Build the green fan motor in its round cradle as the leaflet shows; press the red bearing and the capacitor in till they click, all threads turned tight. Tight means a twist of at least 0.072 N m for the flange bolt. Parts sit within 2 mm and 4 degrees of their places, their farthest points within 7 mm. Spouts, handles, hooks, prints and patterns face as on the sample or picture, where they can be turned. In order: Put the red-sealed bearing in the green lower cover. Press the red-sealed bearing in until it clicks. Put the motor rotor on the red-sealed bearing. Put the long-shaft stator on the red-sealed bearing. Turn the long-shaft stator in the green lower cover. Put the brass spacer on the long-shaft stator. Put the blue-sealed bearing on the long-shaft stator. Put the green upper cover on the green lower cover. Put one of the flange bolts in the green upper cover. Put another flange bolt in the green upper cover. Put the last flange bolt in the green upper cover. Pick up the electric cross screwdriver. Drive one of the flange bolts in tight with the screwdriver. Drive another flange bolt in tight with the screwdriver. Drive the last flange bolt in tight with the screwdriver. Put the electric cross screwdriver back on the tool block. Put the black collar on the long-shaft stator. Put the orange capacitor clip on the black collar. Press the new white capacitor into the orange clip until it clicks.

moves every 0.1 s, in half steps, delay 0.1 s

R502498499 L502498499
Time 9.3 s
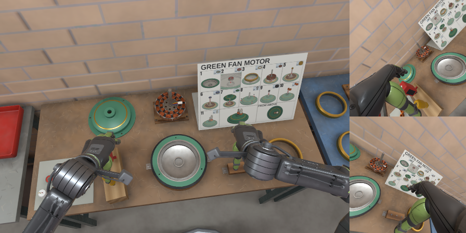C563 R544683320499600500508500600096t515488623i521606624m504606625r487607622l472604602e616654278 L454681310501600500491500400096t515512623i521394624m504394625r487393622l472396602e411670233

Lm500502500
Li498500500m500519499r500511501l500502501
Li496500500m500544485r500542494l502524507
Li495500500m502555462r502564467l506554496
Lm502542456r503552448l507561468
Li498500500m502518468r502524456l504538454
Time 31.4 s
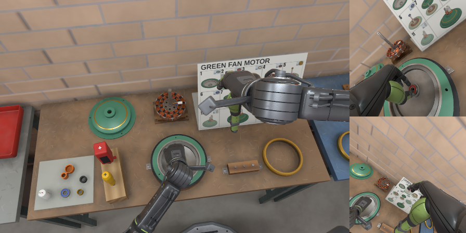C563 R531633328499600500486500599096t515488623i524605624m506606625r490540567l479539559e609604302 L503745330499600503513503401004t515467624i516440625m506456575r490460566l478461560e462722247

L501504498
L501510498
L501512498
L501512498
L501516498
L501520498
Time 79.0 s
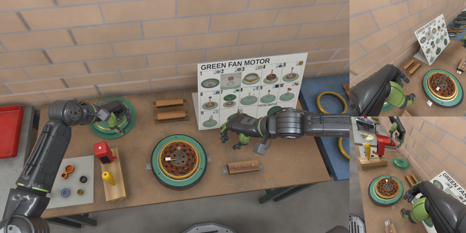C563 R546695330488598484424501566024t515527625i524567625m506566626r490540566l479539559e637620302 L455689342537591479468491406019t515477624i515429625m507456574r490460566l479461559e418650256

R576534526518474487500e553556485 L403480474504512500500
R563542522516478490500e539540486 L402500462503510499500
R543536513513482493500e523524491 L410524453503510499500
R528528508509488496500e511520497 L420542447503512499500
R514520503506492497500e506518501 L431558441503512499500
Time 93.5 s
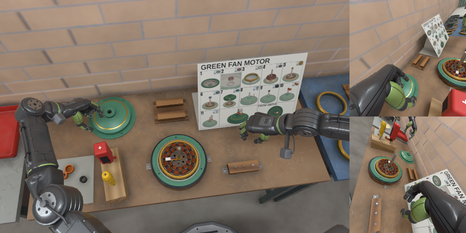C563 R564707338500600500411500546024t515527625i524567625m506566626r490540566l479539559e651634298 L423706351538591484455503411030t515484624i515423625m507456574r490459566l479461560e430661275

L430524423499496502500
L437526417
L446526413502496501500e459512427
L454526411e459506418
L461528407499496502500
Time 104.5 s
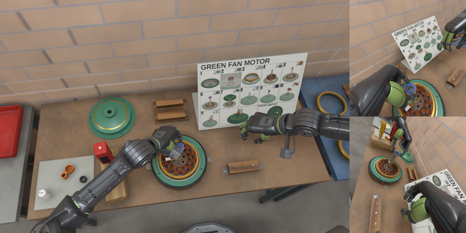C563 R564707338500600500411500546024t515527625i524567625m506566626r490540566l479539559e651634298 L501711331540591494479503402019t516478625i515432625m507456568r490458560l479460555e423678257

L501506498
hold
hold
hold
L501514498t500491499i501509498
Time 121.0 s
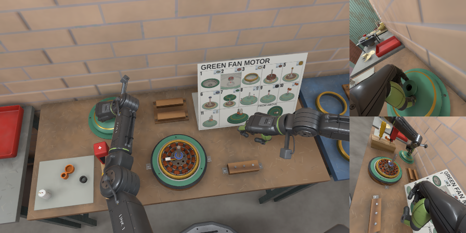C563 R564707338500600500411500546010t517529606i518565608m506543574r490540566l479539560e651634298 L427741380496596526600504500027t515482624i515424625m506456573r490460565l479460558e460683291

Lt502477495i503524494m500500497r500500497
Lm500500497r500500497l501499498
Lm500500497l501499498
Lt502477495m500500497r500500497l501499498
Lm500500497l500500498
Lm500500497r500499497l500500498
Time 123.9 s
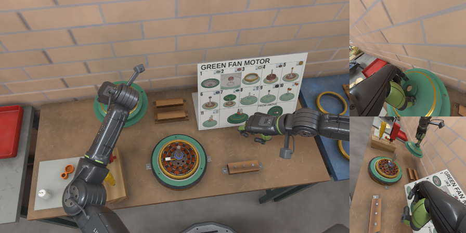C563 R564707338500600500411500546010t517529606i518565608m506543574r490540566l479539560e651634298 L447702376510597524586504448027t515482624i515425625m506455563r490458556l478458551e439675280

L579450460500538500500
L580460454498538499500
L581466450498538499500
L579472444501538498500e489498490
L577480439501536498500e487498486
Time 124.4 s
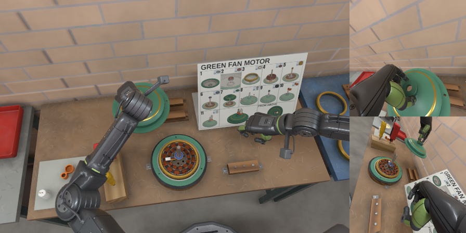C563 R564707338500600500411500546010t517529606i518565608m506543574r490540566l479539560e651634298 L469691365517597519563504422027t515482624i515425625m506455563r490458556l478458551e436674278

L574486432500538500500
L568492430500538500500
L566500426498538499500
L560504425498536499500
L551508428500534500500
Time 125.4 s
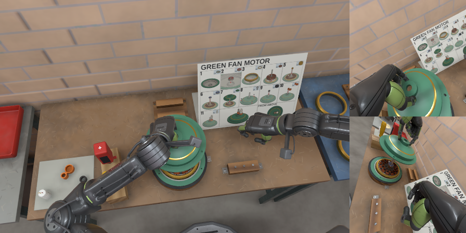C563 R564707338500600500411500546010t517529606i518565608m506543574r490540566l479539560e651633298 L499694332525597506509504400027t515482624i515425625m506455563r490458556l478458551e430679267

hold
L498496499
hold
hold
L501494498
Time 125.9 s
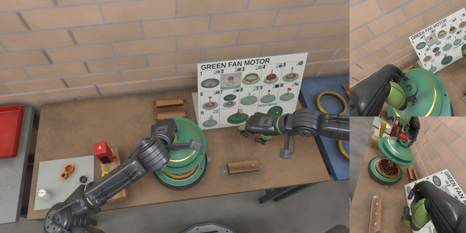C563 R564707338500600500411500546010t517529606i518565608m506543574r490540566l479539560e651633298 L499696332525597506508504400027t515482624i515425625m506455563r490458556l478458551e429680266

hold
L501496498
L501496498
hold
L501494498
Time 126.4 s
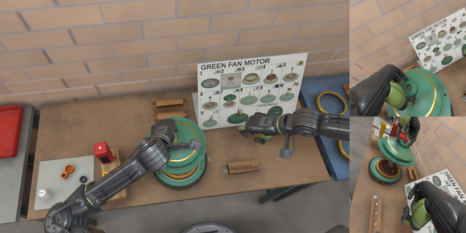C563 R564707338500600500411500546010t517529606i518565608m506543574r490540566l479539560e651633298 L499696332525597506508504400027t515482624i515425625m506455563r490458556l478458551e429680266

hold
hold
L504512497498500499500
L507530495e499510493
L511544492498502499500e499516488
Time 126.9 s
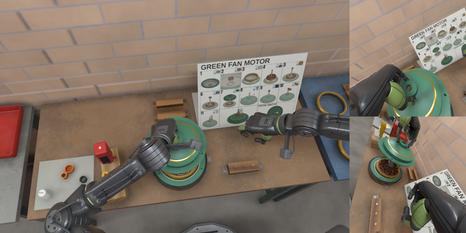C563 R564707338500600500411500546010t517529606i518565608m506543574r490540566l479539560e651633298 L500697332525597505508504400027t515482624i515425625m506455563r490458556l478458551e430680266

L511546492e502520488
L507538495498502499500
L505526496
L501518498
L499516497
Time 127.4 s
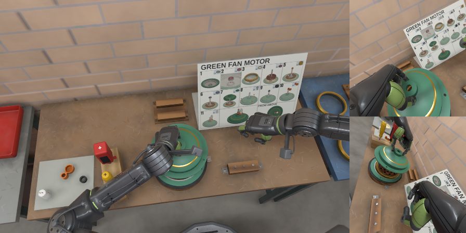C563 R564707338500600500411500546010t517529606i518565608m506543574r490540566l479539560e651633298 L502709331526596503507502400027t515482624i515425625m506455563r490458556l478458551e430685263

L499514497
L499516497
L502526496
L502536496
L502538496
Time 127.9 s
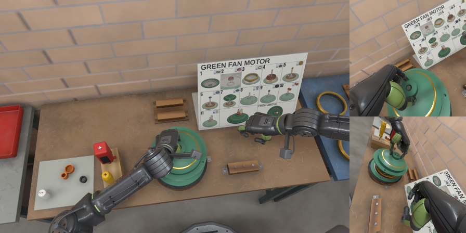C563 R564707338500600500411500546010t517529606i518565608m506543574r490540566l479539560e651633298 L502716331526596503507502400027t515482624i515425625m506455563r490458556l478458551e430687261

L501540494
L503532495
L501522498
L501514498
L501508498
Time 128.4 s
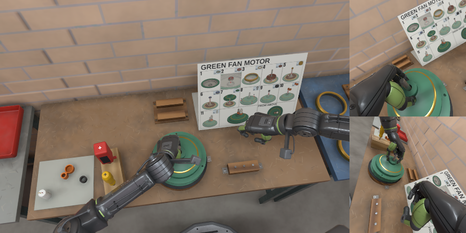C563 R564707338500600500411500546010t517529606i518565608m506543574r490540566l479539560e651633298 L502726330526596503507502400027t515482624i515425625m506455563r490458556l478458551e431692258

L501502498t503476494i503522495r499499499
hold
hold
hold
L500498496
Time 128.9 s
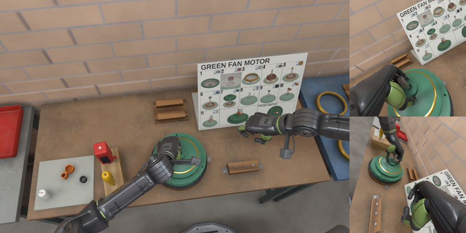C563 R564707338500600500411500546010t517529606i518565608m506543574r490540566l479539560e651633298 L502728330526596503507502400027t515482624i515425625m506455563r490457556l478458551e431693257

L498504495
L498510495
L499512497
L499516497500502500500
L499522497499504502500
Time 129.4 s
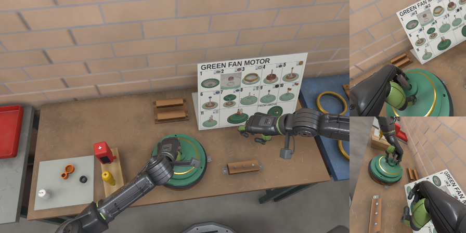C563 R564707338500600500411500546010t517529606i518565608m506543574r490540566l479539560e651633298 L502730330526596504506502400027t516481624i515425625m506455563r490457556l478458551e431693256

L498524499499504502500
L501522498498504499500
L499520497
L499518497497502501500
hold
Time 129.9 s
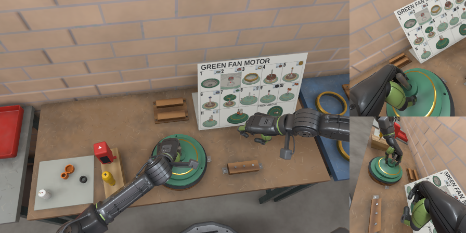C563 R564707338500600500411500546010t517529606i518565608m506543574r490540566l479539560e651634298 L502732330527596503503503400027t517482624i515425625m506455563r490457556l478458551e431693255

L502514496499500502500
Lt499476495
hold
L502516496t499482497i502517497
L502506496t500494499i501506499
L502498496t500501500i500499500
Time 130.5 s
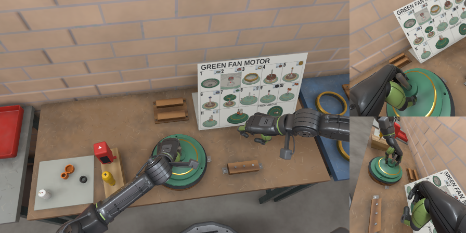C563 R564707338500600500411500546010t517529606i518565608m506543574r490540566l479539560e651634298 L502732330526596503503503400027t517482624i515425625m506455563r490457556l478458551e431693256

L502496496t500503500i500497500
Lt501505500i500495500
Lt500507500i500492500m500501505r500502504l500502504
L499496497t499505500i500494500m500501506r500501504l500501503
L490484497t498502500m500500506r500502507l501502506e489484503
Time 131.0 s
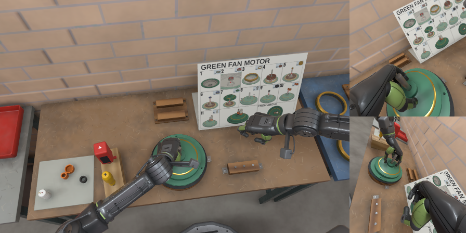C563 R564707338500600500411500546010t517529606i518565608m506543574r490540566l479539560e651633298 L502732330526596503503502400037t517489624i515418625m506456565r490458558l478460553e431693256

L480468499m500500506l501501504
L471454499m500500505r500500504l500500503
L470450498r500500502l500500502
L475458496m500500502r500500502
L479466496
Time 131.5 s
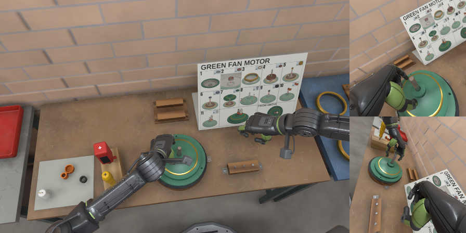C563 R564707338500600500411500546010t517529606i518565608m506543574r490540566l479539560e651634298 L496722330526596503503502400039t515490624i515417625m506456573r490459564l478461558e427687255

L486476497r500500502l501500501
L491484500
L496492498
hold
hold
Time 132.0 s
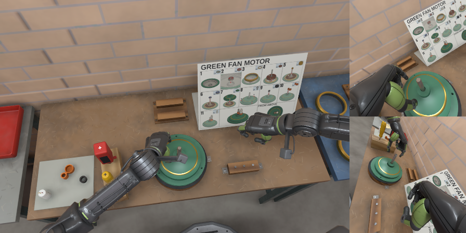C563 R564707338500600500411500546010t517529606i518565608m506543574r490540566l479539560e651634298 L493718330526596503503502400039t515490624i515417625m506456574r490459566l479461559e424684254

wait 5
Li500499500m500500501
Lt500505501i501493501m500499512r500502505l500501501
Lt500513501i503485501m499491532r500501523l502503513
Lt500519499i505482499m498462546r497475549l499491538
Lt500517498i505486498m498441538r497440549l495459547
Lm499455519r498440530l491434528
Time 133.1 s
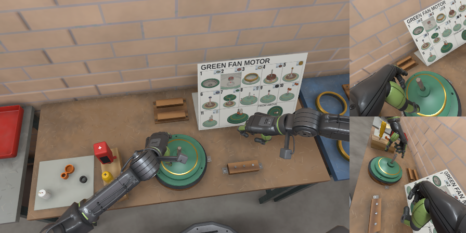C563 R564707338500600500411500546010t517529606i518565608m506543574r490540566l479539560e651634298 L493718330526596503503502400073t515505625i519400626m505436616r488451605l480461587e424684254

L498498499m500474502r500457506l492446506
Lm500489499r501482498l499474494
Lr500492499l500491495
L501498498t500494501i500503500m500505500r500502499l501502501
R498500495500504500500 L501488498499506502500t500484502i500512501m500512500r500512500l500505503
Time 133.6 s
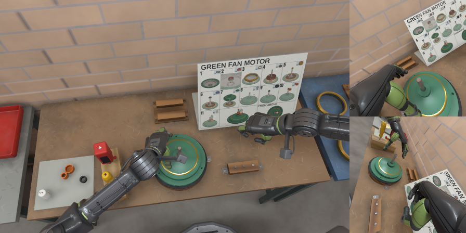C563 R564707338500600500411500546010t517529606i518565608m506543574r490540566l479539560e651634298 L493718330526596503503502400096t515512623i521396625m504395625r487394622l472398603e424684254

R497502489500510500500e502504501 L499474497499512502500t500484501m500512500
R492518480500520500500e502520505 L486460497500520504500t500488500i500508499m500512500r500512500l501508504
R491538475500528500500e496532512 L475450496501530507500t500497500i500507499m500505500r500510500l501509503
R490552472500532500500 L463450497500536509500t500496500i500503500m500505500r500505500l500505502
R487556473502536501500 L453454496501538507500i500504500m500503500r500503500l500503501
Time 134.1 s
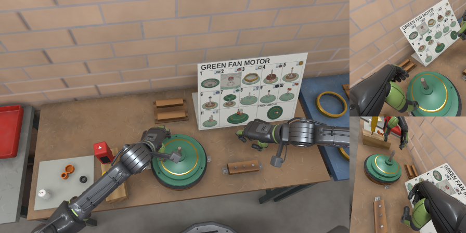C563 R563713334500600499420500560010t517529606i518565608m506543574r490540566l479539560e651637299 L489709330522597498485502401069t515495625i521411625m504412625r488412622l473412609e422678253

R487558473502536501500 L446460495501538507500t500495500i501500500m500501500
R487556473502536501500 L445462494501538507500t500499500i500501500m500502500
R489556474500536500500 L443466493501538507500t500495500i500502500m500502500r500501500
R490556477502536501500 L443470493503540508500t500501500i500502500m500501500
R491550479502532501500e467552519 L440472494503540506500t500501500
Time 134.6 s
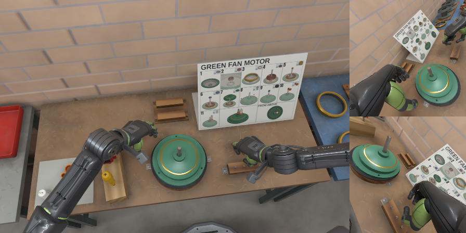C563 R559729327500600499444500583010t517529606i518565608m506543574r490540566l479539560e646652304 L474699328515599493452501412061t515490625i521414626m504415625r488414622l473412610e417669249

R494544481500528500500e467542516 L440472494503538506500
R498536487501520498500e476532512 L440472494503538506500
R499528493501512498500e483526507 L441474492503538506500
R500522496500506500500e489518503 L440476494505538507500
R501514498 L440476494505538507500
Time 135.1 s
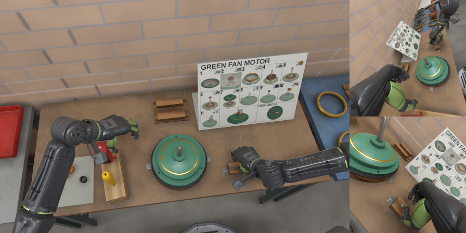C563 R557740324500600500462500592010t517529606i518565608m506543574r490540566l479539560e639663308 L457692327507600494424501435062t515491625i521415626m504415625r488414622l473412610e416666248

R503508499 L440476494504538505500
L438478493504538505500
L443482493506536505500
L449486494505532503500
L463494494504524502500
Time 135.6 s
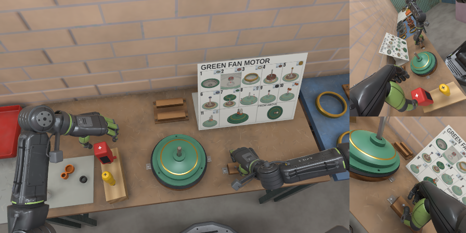C563 R557741324500600500462500592010t517529606i518565608m506543574r490540566l479539560e639665308 L440687326501600498407501464062t515492625i521415626m504415625r488414622l473412610e417664252

L477504497504516502500
L490510497501508503500
L499512497
L504508497
hold
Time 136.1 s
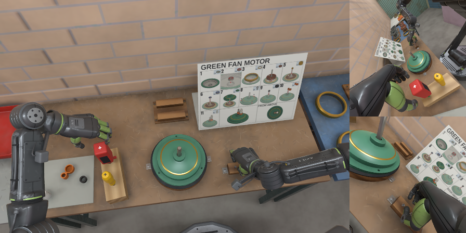C563 R557741324500600500462500592010t517529606i518565608m506543574r490540566l479539560e639665308 L435689326501600500403500474062t515492625i521415626m504415625r488414622l473412610e418664254

L503498499
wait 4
R503498499 L505496498
hold
hold
hold
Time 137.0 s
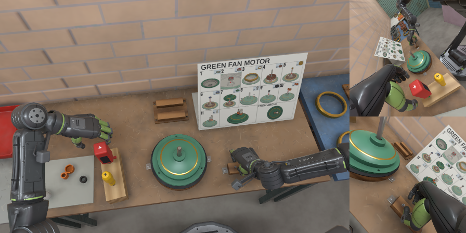C563 R558741324500600500462500592010t517529606i518565608m506543574r490540566l479539560e639665308 L435689326500600500404500474062t515492625i521415626m504415625r488414622l473412610e418665254

R503508499
R503518499
R501520498
R500516500
R500512500
